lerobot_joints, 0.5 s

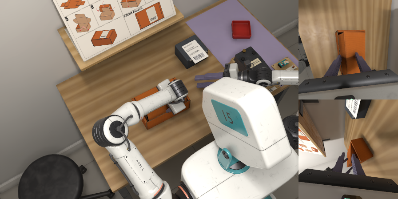R joints 83 87 -99 136 -102 9 -69, 448 -151 149, 61 72 -33, -47 -1 -88, 29. L joints 127 11 -117 108 -80 64 2, 452 16 118, 34 1 -94, 94 3 34, 56. Torso joints 297. Base. Camera -84 313 1341, 43 -18 -89, -51 -86 -7
{"right_j1.pos": 83.1, "right_j2.pos": 86.8, "right_j3.pos": -98.7, "right_j4.pos": 135.6, "right_j5.pos": -101.7, "right_j6.pos": 8.6, "right_j7.pos": -69.4, "right_grip.pos": 22, "left_j1.pos": 126.7, "left_j2.pos": 11.1, "left_j3.pos": -116.6, "left_j4.pos": 107.6, "left_j5.pos": -80.0, "left_j6.pos": 64.1, "left_j7.pos": 1.9, "left_grip.pos": 44, "t1.pos": 297.0, "forward.pos": 0.0, "left.pos": 0.0, "turn_left.pos": 0.0}

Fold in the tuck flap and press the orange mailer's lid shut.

{"right_j1.pos": 84.5, "right_j2.pos": 87.6, "right_j3.pos": -95.9, "right_j4.pos": 135.4, "right_j5.pos": -117.3, "right_j6.pos": 17.4, "right_j7.pos": -50.6, "right_grip.pos": 47, "left_j1.pos": 122.7, "left_j2.pos": 12.6, "left_j3.pos": -114.0, "left_j4.pos": 103.0, "left_j5.pos": -71.2, "left_j6.pos": 67.9, "left_j7.pos": -6.3, "left_grip.pos": 49, "t1.pos": 296.9, "forward.pos": 0.0, "left.pos": 0.0, "turn_left.pos": 0.0}
